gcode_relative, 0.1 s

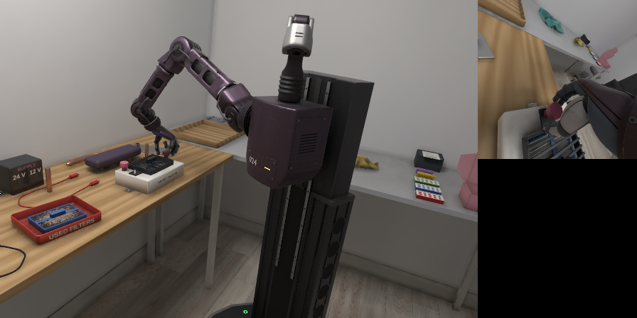R 158 -518 88, 0 0 -100, -96 29 0, 40, tips 13 12 105, 20 65 105, 5 66 105, -8 33 55, -18 33 50. Base. Camera 708 638 543, -59 -74 -34, -80 59 11

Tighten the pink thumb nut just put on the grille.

G91 G1 X0.0 Y0.0 Z0.0 A-0.1 B0.2 C11.9 S40.9
